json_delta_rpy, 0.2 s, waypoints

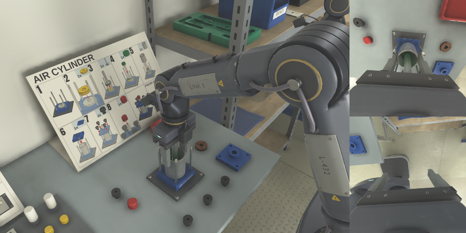R 329 -235 207, 0 0 -100, 0 -100 0, 110. L 502 194 92, 1 0 -100, 0 -100 0, 56. Base. Camera 141 588 650, 53 -58 -62, -74 -67 -1

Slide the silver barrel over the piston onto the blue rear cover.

{"right": {"position": {"x": 0.0, "y": 0.2, "z": 0.0}}, "left": {"position": {"x": 0.1, "y": 0.4, "z": -0.6}, "grip": 0.64}, "base": {"forward": -0.1, "left": 0.0, "turn_left": 0.0}}
